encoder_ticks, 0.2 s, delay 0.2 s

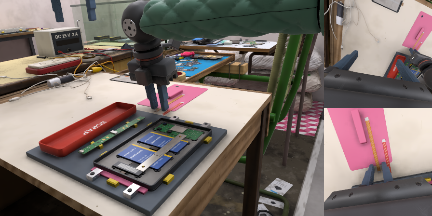R joints 89 13 -94 93 78 -85 87, 775 155 14, 19 -3 -98, -11 -99 1, 23. L joints 108 59 -95 99 100 -99 40, 778 399 235, 0 0 -100, 0 -100 0, 110. Torso joints 458. Camera 239 -161 253, 80 46 -37, 48 -88 -6
3066,2195,976,3107,2933,1078,3042,23,3276,2717,971,3170,3191,922,2506,110,458

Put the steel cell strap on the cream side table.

3085,2217,998,3163,2950,1048,3070,23,3277,2717,971,3171,3191,922,2507,110,458
